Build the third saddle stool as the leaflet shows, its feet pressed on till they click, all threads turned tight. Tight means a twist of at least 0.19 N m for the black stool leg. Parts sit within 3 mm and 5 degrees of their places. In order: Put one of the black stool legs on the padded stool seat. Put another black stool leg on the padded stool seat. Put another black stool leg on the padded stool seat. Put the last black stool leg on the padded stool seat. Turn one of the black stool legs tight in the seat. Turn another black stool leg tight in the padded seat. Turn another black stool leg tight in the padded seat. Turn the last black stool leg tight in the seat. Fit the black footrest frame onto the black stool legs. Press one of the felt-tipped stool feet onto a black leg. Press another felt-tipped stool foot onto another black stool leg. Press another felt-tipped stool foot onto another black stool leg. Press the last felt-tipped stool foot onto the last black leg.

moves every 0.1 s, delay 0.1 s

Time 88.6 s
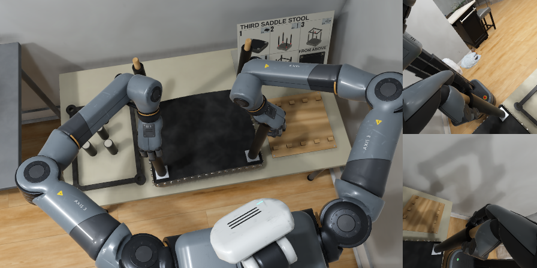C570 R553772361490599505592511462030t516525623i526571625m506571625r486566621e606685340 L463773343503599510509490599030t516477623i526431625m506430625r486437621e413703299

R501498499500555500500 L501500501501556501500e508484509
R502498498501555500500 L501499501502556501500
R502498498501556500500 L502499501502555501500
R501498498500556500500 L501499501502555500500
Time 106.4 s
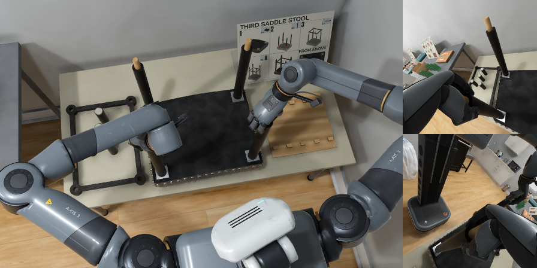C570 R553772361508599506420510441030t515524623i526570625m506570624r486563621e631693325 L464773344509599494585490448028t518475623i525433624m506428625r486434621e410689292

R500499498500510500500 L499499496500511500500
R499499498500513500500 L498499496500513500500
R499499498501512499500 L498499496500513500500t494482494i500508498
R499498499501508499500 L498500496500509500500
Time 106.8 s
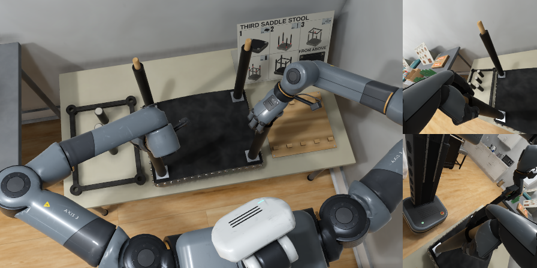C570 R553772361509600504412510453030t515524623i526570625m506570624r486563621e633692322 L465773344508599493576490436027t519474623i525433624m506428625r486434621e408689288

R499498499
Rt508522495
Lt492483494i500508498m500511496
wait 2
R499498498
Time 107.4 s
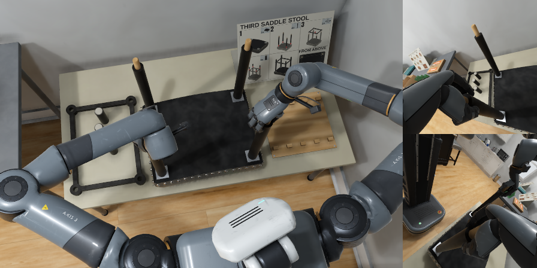C570 R553772361510599505410511457030t515524623i526570625m506570624r486563621e633692322 L465773344507599493573490432027t519474623i525433624m506428624r486434621e408688288

R498497498
Rt509522494 Lt491483495
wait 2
R499498498t504513497i499491498m500497499 L498499497t495490497i500504499m500506498
R499498499500500500500t500501500i500499500m500499500 L500499499500500500500t500499500i500501500m500501500
Rt499499500i500501500m500501500r500501500 Lt501501500i500499500m500499500r500499500
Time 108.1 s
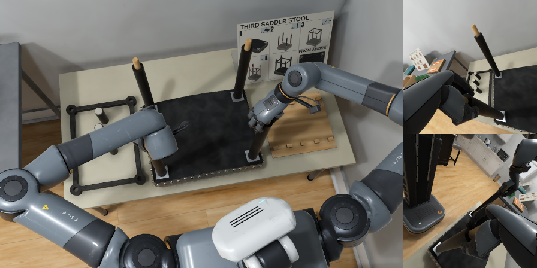C570 R553772361510599505410511457030t516523624i526570625m506570624r486563621e633692322 L465773344507599493573490432027t518474623i525433624m506427624r486434621e408688288

R499496499t499499500i500502500m500502500r500502500 L499496499t501501500i500498500m500499500r500498500
R499483499t500499500i500502500m500503500r500503500 L500483498t500502500i500498500m500498500r500497500
R499467499t500499500i500503500m500503500r500503500 L500467499t500502500i500498500m500498500r500497500
R500451499500499500500t501493499i501507500m500507500r499511500 L499452499500497499500t499509500i501491500m500493500r499489500
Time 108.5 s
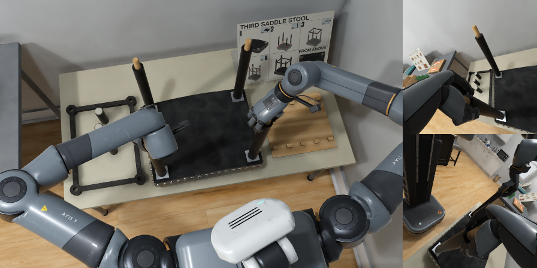C570 R553768361510599504411511457036t515520624i526572625m506572625r486565621e633691322 L465770344507599493573490433032t519477623i526431624m506425625r486432621e408687287

R503443501501496499500t501492500i501508500m500508500r499515500e502480491 L500445499499493497500t498510500i501489501m500493500r499488500e501479486
R512444506502486498500t501494500m500506500r499512500 L503451502498481493500m500496500
R523452513503475497500 L506463506497468489500
R535469520502467497500 L508474509497462488500
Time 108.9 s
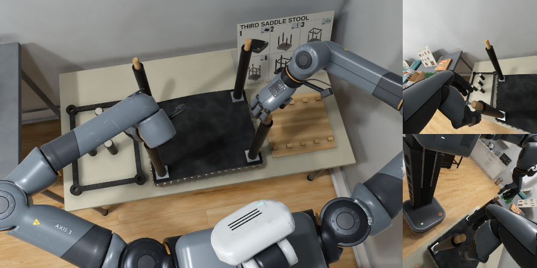C570 R556743362510599509418514444051t516513624i527580625m506581625r484580621e634683318 L466747344516598494585483449051t518486623i527420625m506418625r484420621e409679284

R541484525500465497500 L509481511498460488500
R541498524498467498500 L511486511498460489500
R536506520497471500500 L511489511498460491500e511499519
R527513515496476501500 L512492512499460492500e512499519
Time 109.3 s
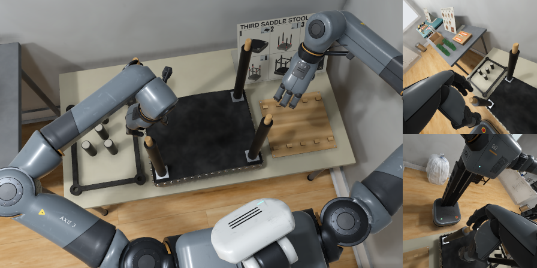C570 R571737371508599514450516415052t516512624i527580625m506581625r484581621e631683321 L470739349532595504595468498051t517487623i527420625m506418625r484419621e412679290

R519517510495481502500 L513494514499460493500e512501519
R510513505497489501500 L513496515498459494500e513503520
L513498516497459495500e514504520
L513499516496459496500e515504520
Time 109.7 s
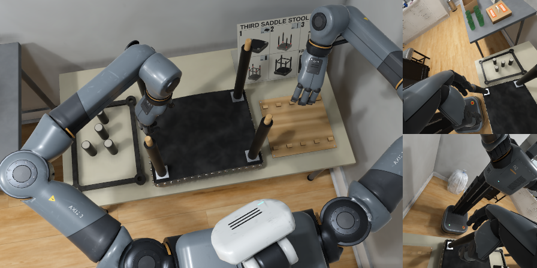C570 R579742375502599510475510404052t516512624i527580625m506581625r484581621e629686325 L476736355533592522575460553051t517487623i527420625m506418625r484419621e417679298

L513500517495459498500
L513501519493460499500
L513503521492460499500
L512505522491460500500
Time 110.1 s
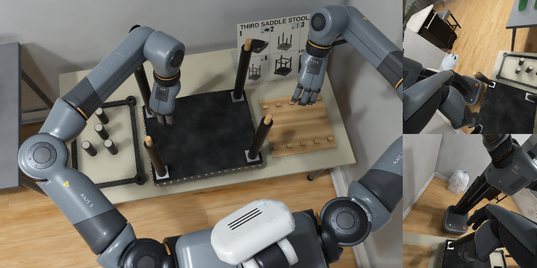C570 R579742375503599510475511404052t516512624i527580625m506581625r484581621e629685325 L481736363519593531528465589051t517487623i527420625m506418625r484419621e425682307

L511506521490462501500
L509507518489466501500
L507508515489470501500
L504509511490476502500
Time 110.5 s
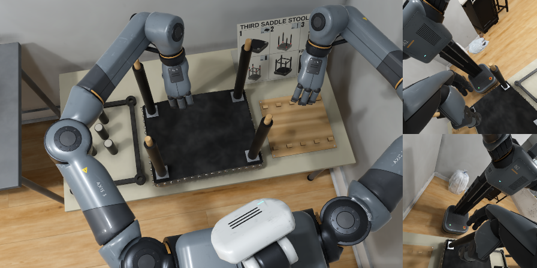C570 R579742375503599510475511404052t516512624i527580625m506581625r484581621e629685325 L486739372502598521475480595051t517487623i527420625m506418625r484419621e434687316

L502509507492482502500
L501506503496490501500
L500502500499496500500
L500500499
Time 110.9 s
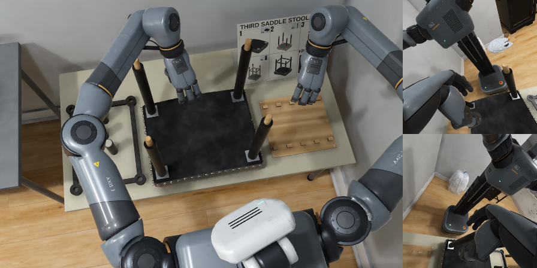C570 R579742376503599510475511404052t516512624i527580625m506581625r484581621e629685325 L487742375495599508450490586051t517487623i527420625m506418625r484419621e439691319

hold
hold
hold
R500501501 L500500501
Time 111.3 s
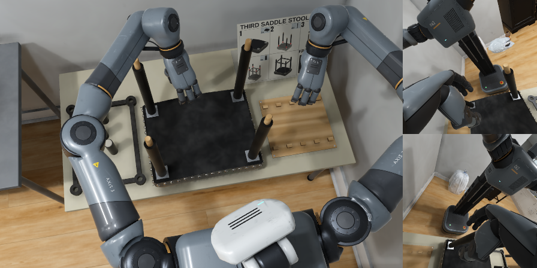C570 R579742375503599510475511404052t516512624i527580625m506581625r484581621e629685325 L487743375495599509449490586051t517487623i527420625m506418625r484419621e439691319

R501502501 L500501501
hold
L500500500
hold
hold
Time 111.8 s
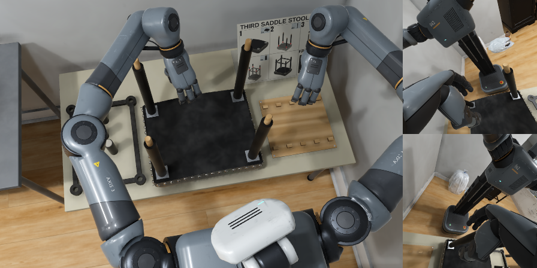C570 R580743376503599510475511404052t516512624i527580625m506581625r484581621e629686325 L487743375495599509449490586051t517487623i527420625m506418625r484419621e439691320

B502500501
B509500505
R500500501 B521500513
B535501524
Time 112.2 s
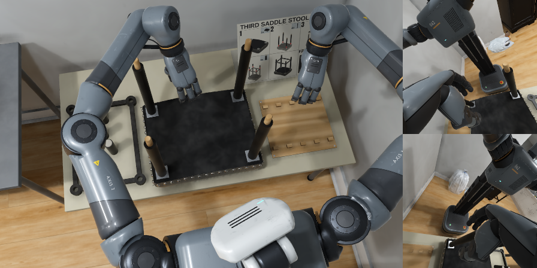C570 R580742377502599511475511404052t516512624i527580625m506581625r484581621e629686327 L487742377495599509450489586051t517487623i527420625m506418625r484419621e439691321

B545502536
R496502506 B552503542
R495501503 L495502502 B555503541
B555504539
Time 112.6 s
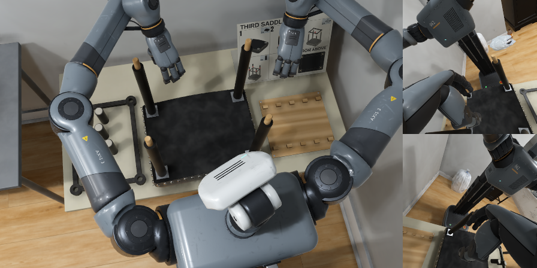C570 R564743402502599510483511402052t516512624i527580625m506581625r484581621e619686351 L472743394494599508443490581051t517487623i527420625m506418625r484419621e430691333

B550503535
B542503528
R502499498 B532503519
L502499498 B519502512
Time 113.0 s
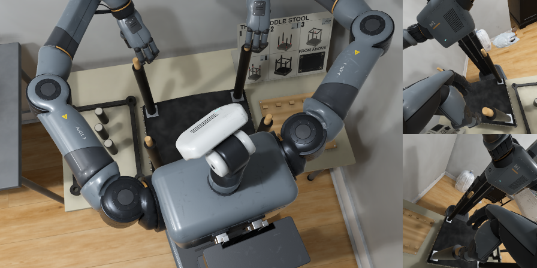C570 R545743425501599510492510401052t516512624i527580625m506581625r484581621e603686380 L453743408493600507435490576051t517487623i527420625m506418625r484419621e417691344

R502498496 L502498497
hold
hold
hold
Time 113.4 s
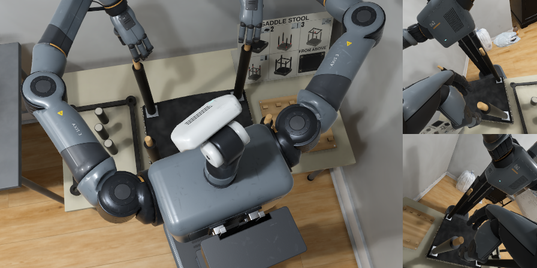C570 R543742426501599511493511401052t516512624i527580625m506581625r484581621e600686387 L451742409493599508434490575051t517487623i527420625m506418625r484419621e415691346

hold
hold
hold
hold
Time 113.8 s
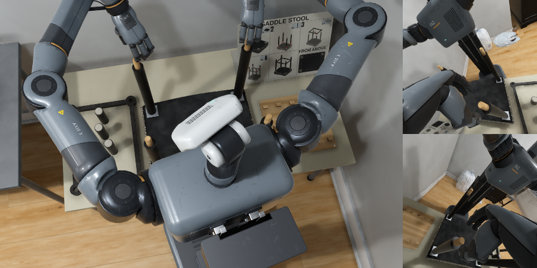C570 R542743428501599510493510401052t516512624i527580625m506581625r484581621e600686386 L451743410493599507434490575051t517487623i527420625m506418625r484419621e415691346

hold
hold
R499504500 L499504500 B500500500
R498508500 L498508500
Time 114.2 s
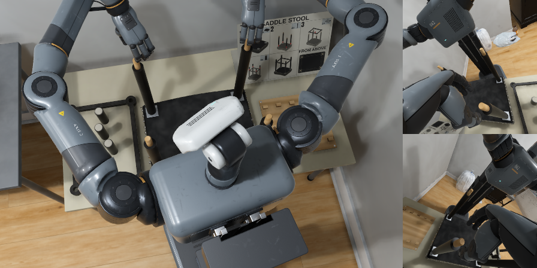C570 R543743427500599511493511401052t516512624i527580625m506581625r484581621e600686386 L451743410493599508435490575051t517487623i527420625m506418625r484419621e415691346

R498510499 L498510499
R499510499 L499510498
R500508499 L500509499
R500506499 L500507500
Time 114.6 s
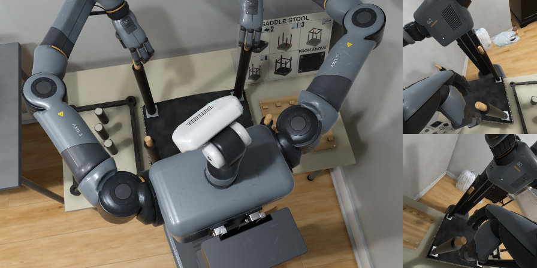C570 R542747427501599511493511401052t516512624i527580625m506581625r484581621e600687387 L451747409493599508434490575051t517487623i527420625m506418625r484419621e414693346

R500504500 L500504500
R500503500 L500502500
L500501500
R500501500
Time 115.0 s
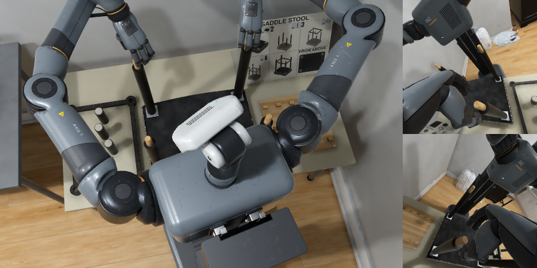C570 R542749427501599511493511401052t516512624i527580625m506581625r484581621e600688387 L451749409493599508435490575051t517487623i527420625m506418625r484419621e414694346

hold
hold
hold
R499506500 L500507499
R497513501 L500515499
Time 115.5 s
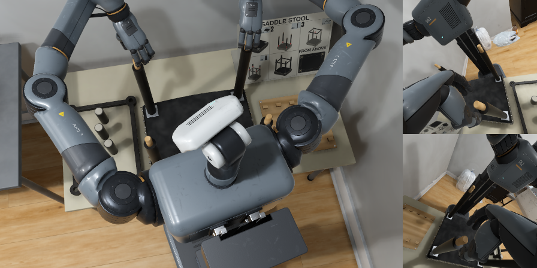C570 R542749427501599511493511401052t516512624i527580625m506581625r484581621e600688387 L451749409493599508435490575051t517487623i527420625m506418625r484419621e414694346

R497519502 L499521499
R497522503 L499523499
R498524501 L500525500
R499524500500500500500t500504500i500497500m500497500r500497500 L500526500t499496500i500503500m500503500r500503500
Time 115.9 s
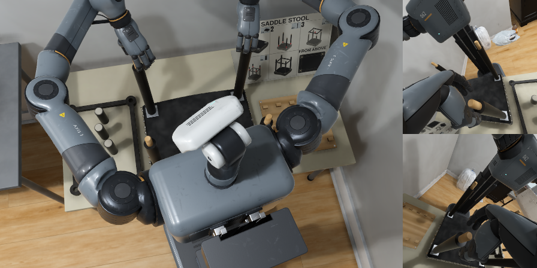C570 R541758428501599510493510401052t516512624i527580625m506581625r484581621e598691389 L451758409493599508435490575051t517487623i527420625m506418625r484419621e413699346

R501524499t500506500i500495500m500495500r500495500 L500526500t499494501i500505500m500505500r500505500
R500522500t500506500i500495500m500495500 L500525499t500494501i500505500m500505500
R500519500t500505500i499495500m500495500r500495500 L500521500t500496500i499506500m500505500r500505500
R500515500t500504500i499494500m500495500r500495500 L500516500t500495500i499506500m500505500r500504500
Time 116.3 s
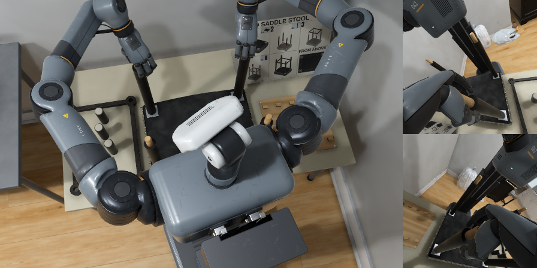C570 R541768428501599510493510401042t517518624i526576625m506576625r485576621e597695390 L451769409493599508435490575041t517481624i526424625m506423625r485424621e414704347

R500509499t500504500i500497500m500495500r500495500 L500509500t500495500i499506500m500505500r500505500
Rt500504500i500500499m500499500r500495500 Lt500496500i499507500m500506500r500504500
Rt500504500i500501500m500501500r500495500 Lt500499500i500502500m500501500r500505500
Rt500501500r500495500 Lt501490498i500506498m500502499r501506500
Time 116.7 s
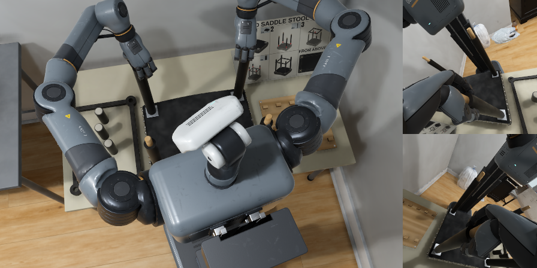C570 R541771427501599510493510401035t517522624i526573625m506573625r485570621e597696391 L451773409493599508435490575033t517479624i526431625m506429625r485430621e415705347

Rt501507498i500494499m500496499r500498500 Lt502481495i499510497m500504498
R500500500t502516496i499489498m500493498 L500500500t502475493i499513496m500507498
Rt502522494i499486497m500491498 Li499514496m500507498
Lt502476493i499515496m500508498r500502500
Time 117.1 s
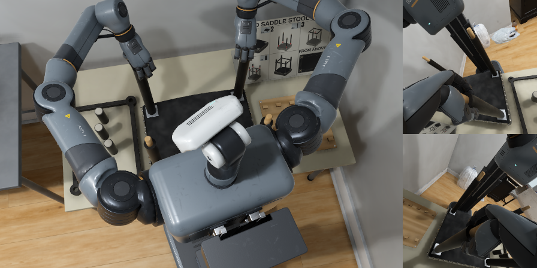C570 R541771428501599510493510401031t516525623i526572625m506572625r486567621e597696391 L451773409493599508434490575030t516476624i526431625m506428625r486436621e414705347

Rt502521494i499486497m500491498r500499500
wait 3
R500500500500512500500 L500500500501524500500
R500500500500524500500 L500500500501547500500
R501500500501528500500 L500500501500556501500
